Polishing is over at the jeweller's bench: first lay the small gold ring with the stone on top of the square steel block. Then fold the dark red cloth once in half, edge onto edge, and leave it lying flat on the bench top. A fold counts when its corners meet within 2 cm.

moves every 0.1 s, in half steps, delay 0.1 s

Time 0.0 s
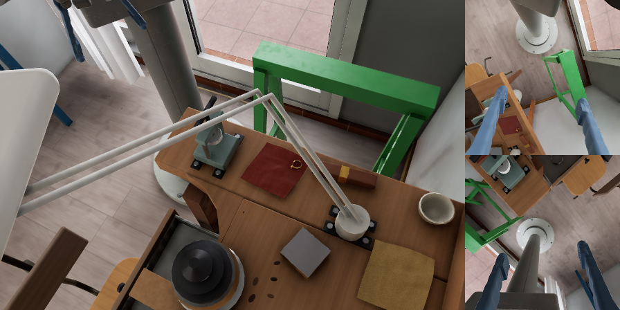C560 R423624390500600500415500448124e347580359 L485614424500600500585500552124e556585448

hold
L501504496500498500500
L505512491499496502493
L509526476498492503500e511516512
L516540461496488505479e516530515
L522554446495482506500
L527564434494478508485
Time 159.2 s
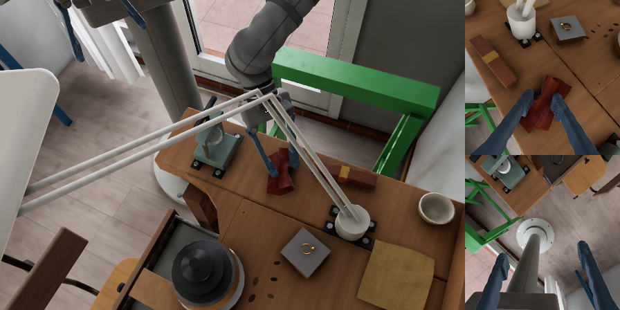C560 R422624390500600500415500448124e347580359 L506678337521581445406503467034e545591427

L517506501497500498500
hold
L506506499
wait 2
L503506500499500502500
L502508501499500504500
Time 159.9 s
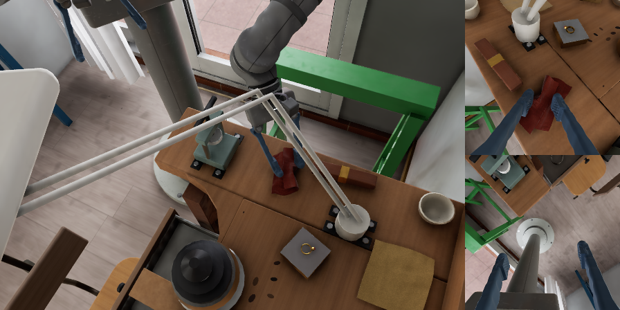C560 R422624390500600500415500448124e347579359 L509678337522580444406503467034e547592429

L500508500498500506500
L500508500499498504504
hold
hold
hold
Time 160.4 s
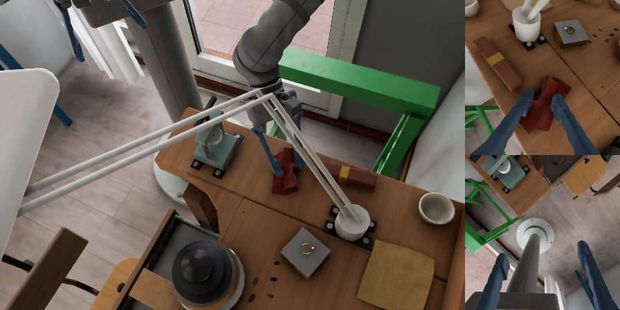C560 R423624390500600500415500448124e347579359 L509678337520580443406500466034e548593430

hold
L500508500
L500508500500500503505
hold
L500508500502500501503
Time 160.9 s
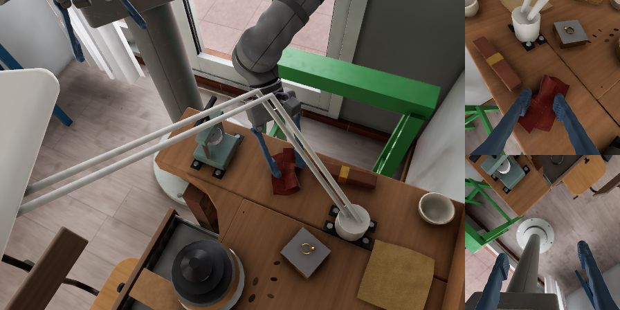C560 R422624390500600500415500448124e347579359 L508678337520580443406500466042e548593430

L498508499
L496508499500500500500
hold
L496508499
hold
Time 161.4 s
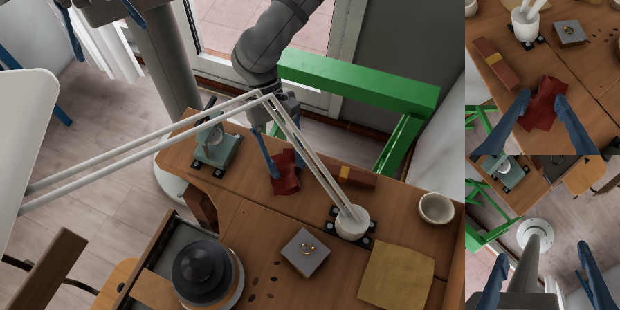C560 R423624390500600500415500448124e347579359 L508678337520580443406500466045e547593430

hold
hold
L500504500500500503500
L500498500500500503496
L500490500499502504500
L500482500499504504490
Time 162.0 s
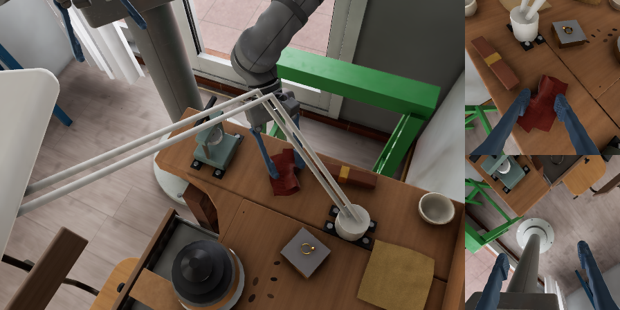C560 R423624390500600500415500448124e347579359 L508678337520580443406499466045e547593430

L504478498499514507500
L505480497501526506492
L507484495501530506500e524496534
L505490494502528504494
L504496495502522504500
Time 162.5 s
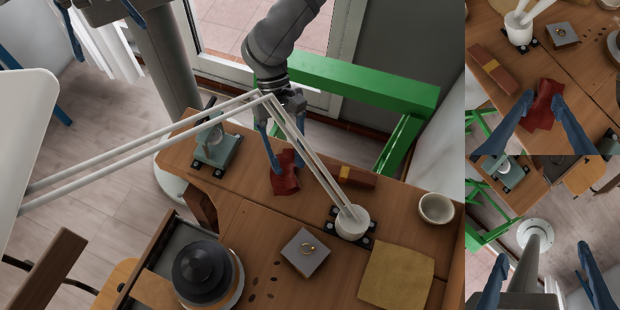C560 R423624390500600500415500448124e347580359 L508675337510580441403496477034e551593435

L502502497503518502500
L502506497503518502500
L504510495504518501497
L502512497504514501500
L501516498
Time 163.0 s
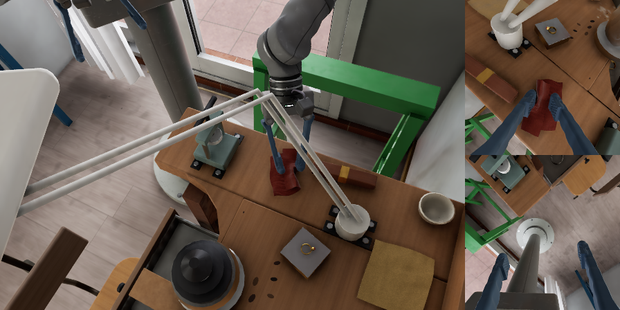C560 R423624390500600500415500448124e347579359 L509675336500582442401494492025e553593438

L500516500502504501500
L500516500
L500512500
L500510500
hold
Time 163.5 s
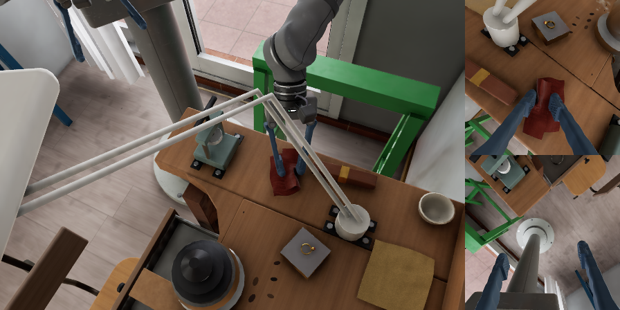C560 R423624390500600500415500448124e347579359 L509678335497583444400494496025e553595438

hold
hold
L500504500502500501494
L500504500502500501490
L502504501
L504506501500500500490
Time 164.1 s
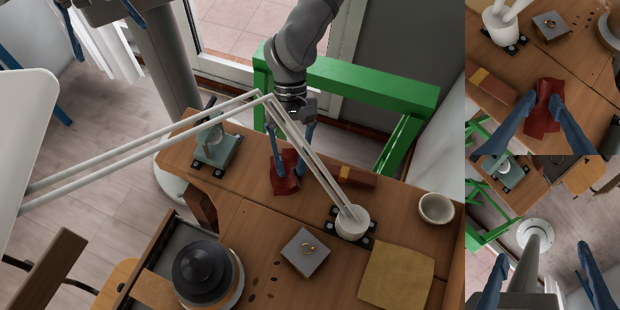C560 R423624390500600500415500448124e347579359 L509678335497583444400494496024e553595438

L506504499499500502492
L507504501500500503500
hold
L507504501500500503500
hold
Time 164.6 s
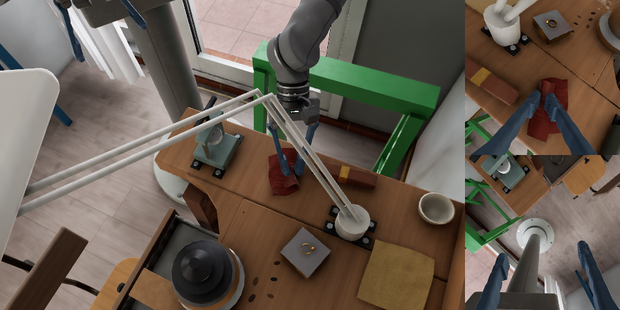C560 R423624390500600500415500448124e347579359 L510679335496583444400493496009e554595438

hold
hold
hold
L500500500
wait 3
L500502500500500500506
L500502500500500500511
hold
L498502499501500498500
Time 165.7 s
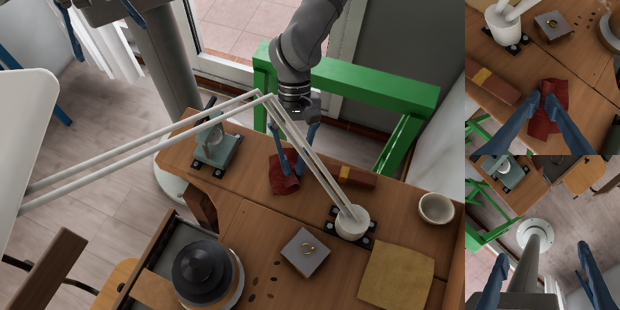C560 R423624390500600500415500448124e347579359 L510679335496582444400492496011e554596439

L497506500501500496500
L496504499501500493500
L494504501501500493500
L497506500501500493494
hold
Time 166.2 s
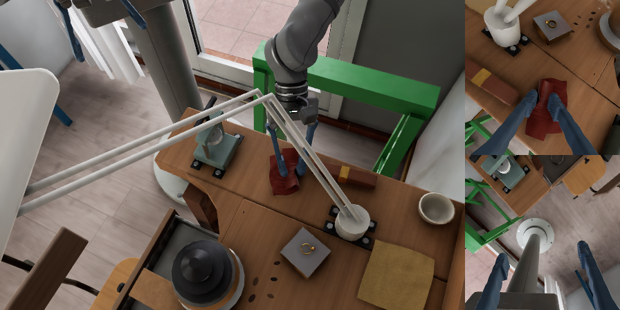C560 R423624390500600500415500448124e347579359 L510679335498583444400495496021e553595437

L502504501500500497490
L503504500
L504506501
L507504501500500503500
L507504501
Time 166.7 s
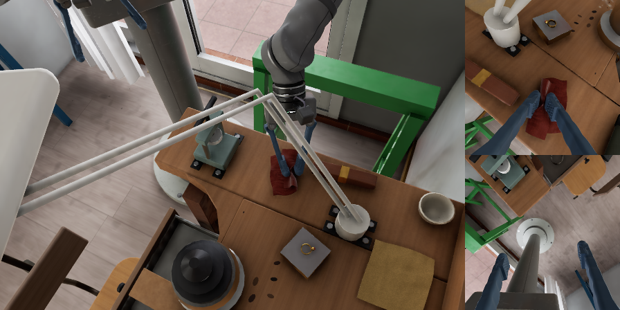C560 R422624390500600500415500448124e347579359 L510679335500583444400497496011e553594437

L507504501
hold
hold
hold
L503504500500500500497
L503504500500500503490
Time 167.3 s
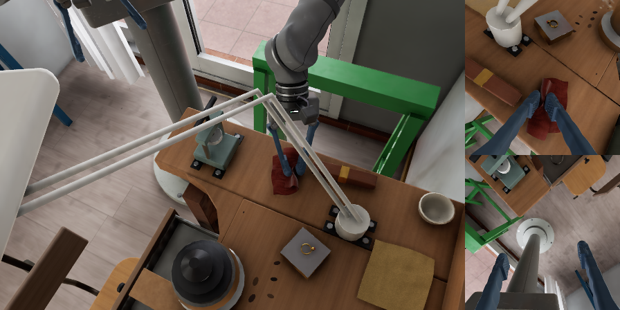C560 R423624390500600500415500448124e347579359 L511679336499583444400496496011e553595438

L504504501
L506506499
L504504501500500503500
L506504499
L507504501500500503500
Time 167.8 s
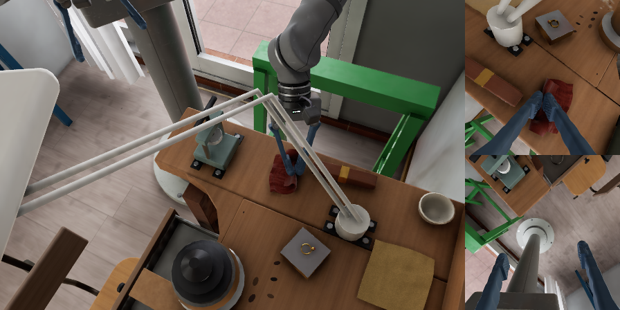C560 R422624390500600500415500448124e347579359 L511679336498583444400494496001e554595438

hold
hold
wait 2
L502500501
L500496500
L500490500
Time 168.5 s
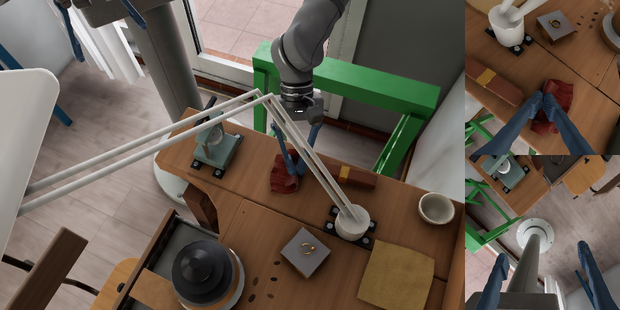C560 R423624390500600500415500448124e347579359 L512679336497583444400493496001e555596439

L497484498
L494478498497500500500
L492478497494498501500
L492478497493498499500
L490480497492500501500
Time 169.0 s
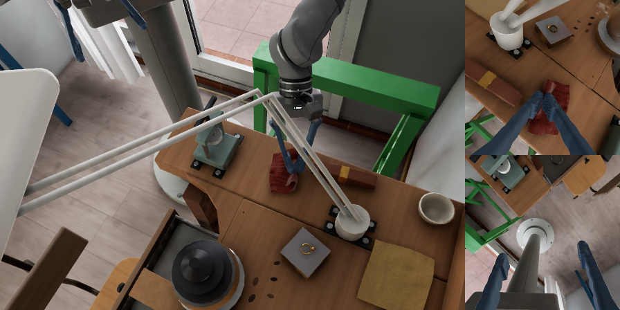C560 R423624390500600500415500448124e347579359 L511676335497582442400493495001e555595440

L485482496492500501500
L484484495490500503500
L485488496
L488490496493500502500
hold
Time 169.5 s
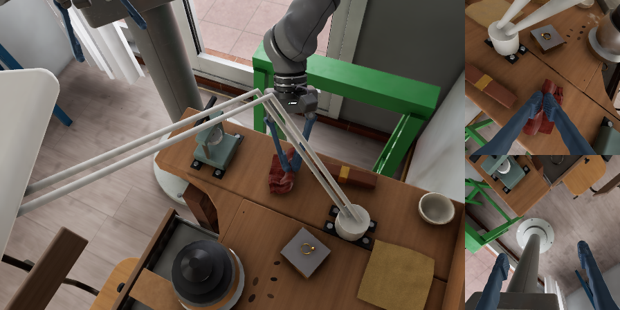C560 R423624390500600500415500448124e347579359 L509672334496578438400492496001e555595441

hold
hold
hold
hold
hold
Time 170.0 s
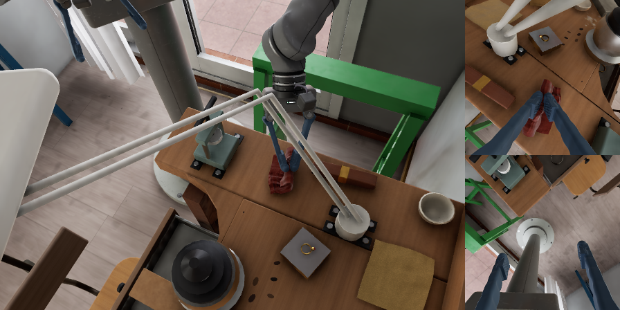C560 R423624390500600500415500448124e347579359 L508672334496577437400491496001e555595441

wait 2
L498500499499496502500
L496502499499494502500
L493504499498490503500
L491504498495488503500e496504492
L490504497493486505500
L490504497493486505500
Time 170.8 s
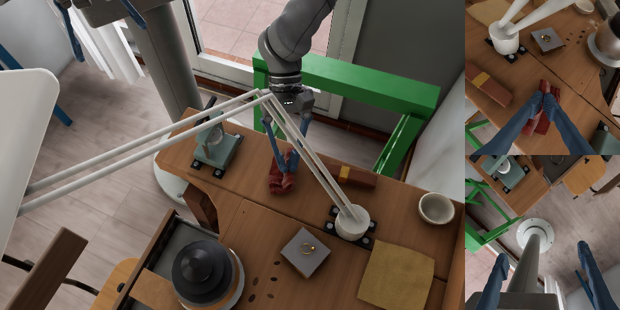C560 R423624390500600500415500448124e347579359 L507672334498576435401489490001e555596440

L490506497495486503500
L491508498495486503500
L491508498496490502500
L494506498499492502500
hold
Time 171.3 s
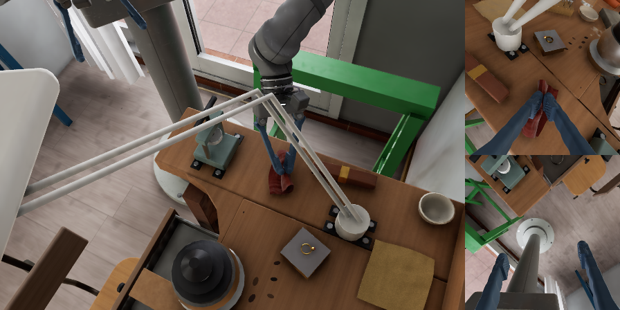C560 R423624390500600500415500448124e347579359 L505674333502574432403486482001e554598438

hold
hold
L499500502500502500500
L497500500501504498500
L494502501504510498500
L493502499506514499500
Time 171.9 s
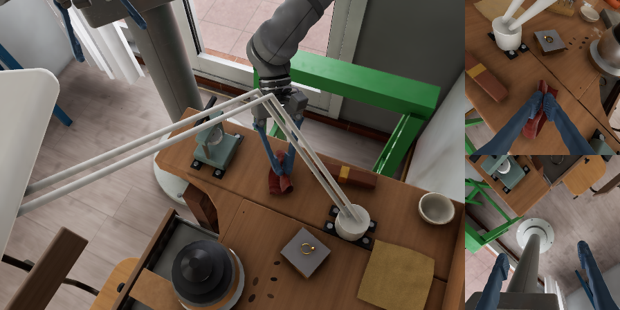C560 R423624390500600500415500448124e347579359 L505674333503574433403486481001e554598437

L490502500506514499500
L490500500504514498500
L490500500504512498500
L492502501504512498500
L492504501504508498500
